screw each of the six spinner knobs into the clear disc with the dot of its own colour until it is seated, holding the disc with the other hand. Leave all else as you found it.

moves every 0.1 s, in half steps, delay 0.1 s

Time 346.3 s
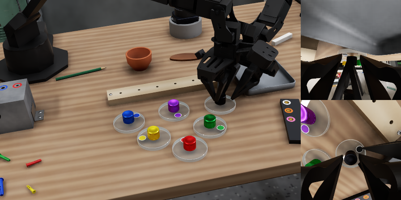C535 R529630432500600502544498590032 L535632433443558441575507434036

R507476496498446494500
hold
hold
R509476495498544494468
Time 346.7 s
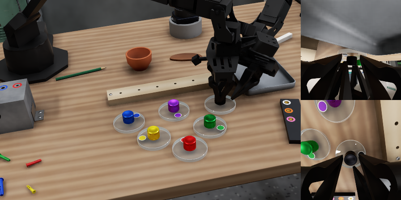C535 R529630432499600502502498600032 L535632433443558441575507434036

R509476495496592495500
R509476495497630497500
R509476495497642497500
R509476495497644497500
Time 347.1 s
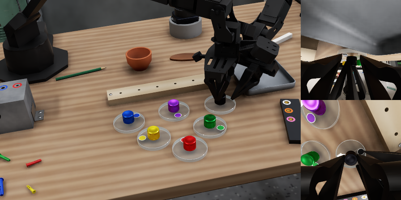C535 R529630432499600502541498591024 L535632433443558441575507434036

R509476495497644497500
R509476495497644497500
R509476495497646497500
R509478495497646497500
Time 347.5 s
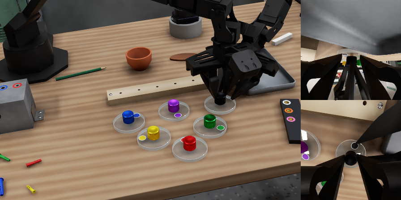C535 R529630432499600502595500531023 L535632433443558441575507434036

R509478495497646497500
R507478496497644497500
R507478496497644497500
R507478496497644497500
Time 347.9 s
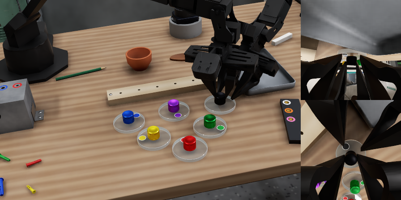C535 R529630432499600502587502450023 L535632433443558441575507434036

R507478496497646497500
R507478496497646497500
R507478496499638496500
R507478496499598496500
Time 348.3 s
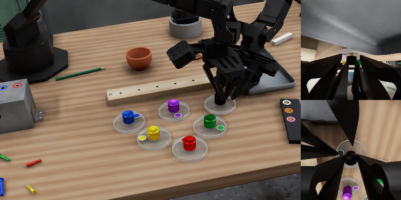C535 R529630432499600502521502402023 L535632433443558441575507434036

R507478496498554494500
hold
hold
R507478496498456494510
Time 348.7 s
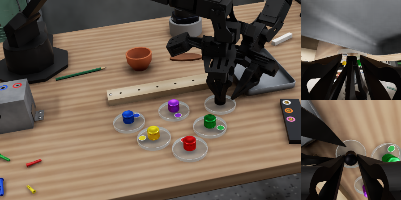C535 R529630432499600502479502402023 L535632433443558441575507434036

R507478496498408494508
R507478496496370493500
R507478496496358493500
R507478496496356493500
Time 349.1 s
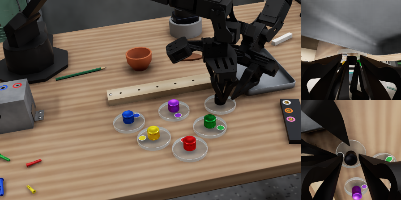C535 R529630432499600502518502402031 L535632433443558441575507434036

R506478498498356494500
R506478498498356494500
R506478498498354494500
R507478496496354493500
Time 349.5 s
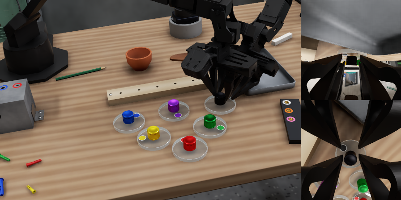C535 R529630432499600502585502447031 L535632433443558441575507434036

R509478495496356493500
R509478495496356493500
R507478496496356493500
R507476496496354493500
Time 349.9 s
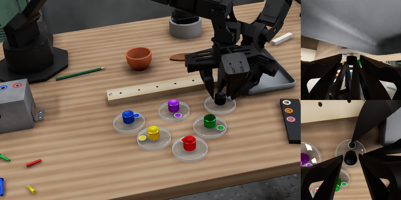C535 R529630432499600502596500527031 L535632433443558441575507434036

R507476496496354493500
R507476496496354493500
R507476496498362494500
R507476496498402494500
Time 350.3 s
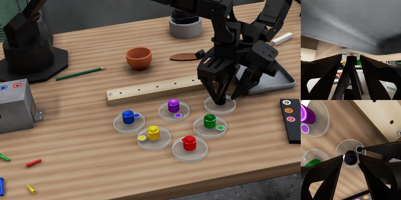C535 R529631432500600502534498594031 L535632433443558441575507434036

R507476496498446494500
hold
R509478495
R509478495498506494468
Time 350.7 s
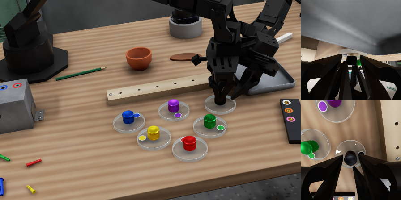C535 R529630432499600502502498600031 L535632433443558441575507434036

R509478495498546494500
R509478495497592497500
R509478495497626497500
R509478495497640497500
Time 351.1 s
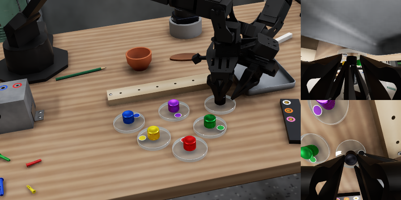C535 R529630432499600502523498597024 L535632433443558441575507434036

R509478495497644497500
R509478495497646497500
R509478495497646497500
R509478495497646497500
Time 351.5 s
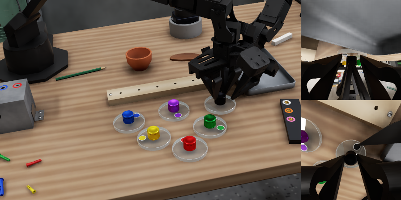C535 R529630432499600502586500550023 L535632433443558441575507434036

R509478495497644497500
R509478495497644497500
R507478496497644497500
R507478496497646497500
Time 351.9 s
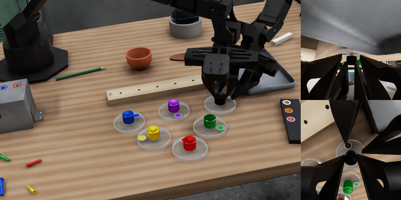C535 R529630432499600502595501470023 L535632433443558441575507434036

R507478496497646497500
R507478496497646497500
R507478496497646497500
R507478496499638496500
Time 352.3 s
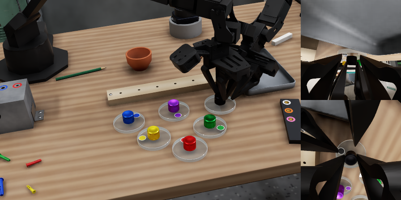C535 R529630432499600502541502409023 L535632433443558441575507434036

R507478496499598496500
R507478496498554494500
hold
hold
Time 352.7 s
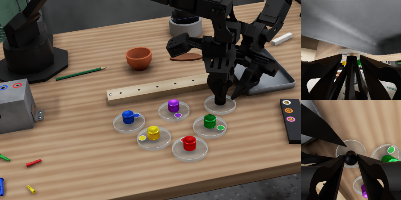C535 R529630432499600502480502402023 L535632433443558441575507434036

R507480496498456494510
R506480498498408494508
R506480498498370494500
R506480498498358494500
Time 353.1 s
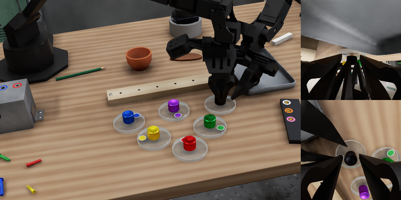C535 R529631432500600502498502400032 L535632433443558441575507434036

R506480498498356494500
R507480496496356493500
R507480496496356493500
R507480496496356493500
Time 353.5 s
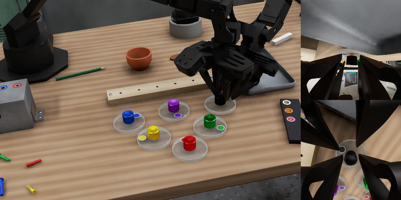C535 R529631432499600502572502431031 L535632433443558441575507434036

R506480498498354494500
R506478498498354494500
R506478498498354494500
R506478498498354494500
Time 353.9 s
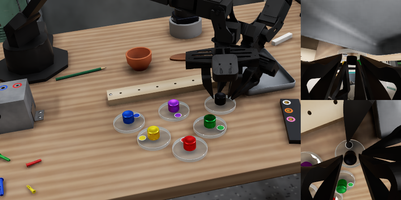C535 R529631432500600502600500507031 L535632433443558441575507434036

R507478496496356493500
R507478496496356493500
R507478496496356493500
R507478496496362493500
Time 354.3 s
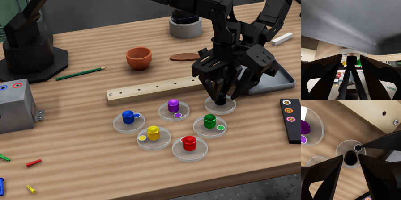C535 R529631432500600502553499585031 L535632433443558441575507434036

R507478496498400494500
hold
hold
hold
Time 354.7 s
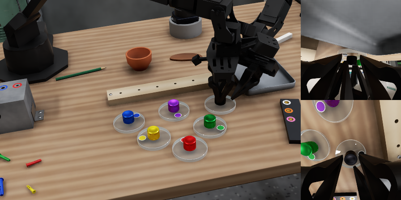C535 R529631432499600502504498600031 L535632433443558441575507434036

R509478495496544495468
R509478495496590495500
R509478495497630497500
R509478495497642497500
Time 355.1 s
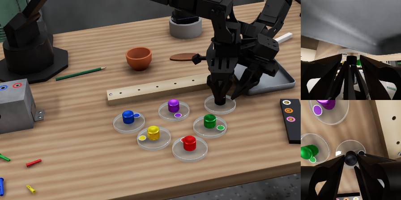C535 R529631432499600502531498595024 L535632433443558441575507434036

R509478495497644497500
R509478495497644497500
R509478495497644497500
R509478495497646497500
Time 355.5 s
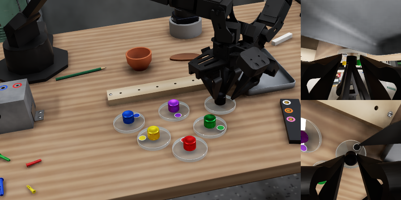C535 R529631432499600502586500550023 L535632433443558441575507434036

R508478494497646497500
R508478494497646497500
R508478494497646497500
R506478495497646497500
